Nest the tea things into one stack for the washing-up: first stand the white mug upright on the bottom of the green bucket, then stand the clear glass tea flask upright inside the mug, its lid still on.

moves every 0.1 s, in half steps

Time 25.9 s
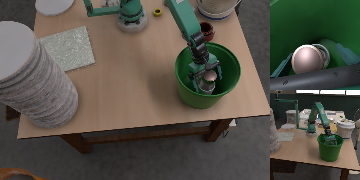C562 R563742376531585456412508453110

hold
hold
R500476500
R500448500
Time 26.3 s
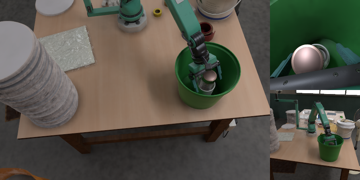C562 R563741376531585456412508453110

R500416500
R498396502
R495384507
R489378514
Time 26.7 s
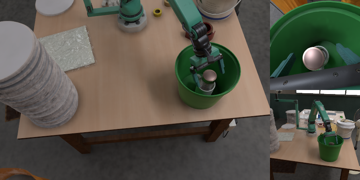C562 R563727376531585456412508453110

R481378527
R472382538
R467388547
R464396552498500500500
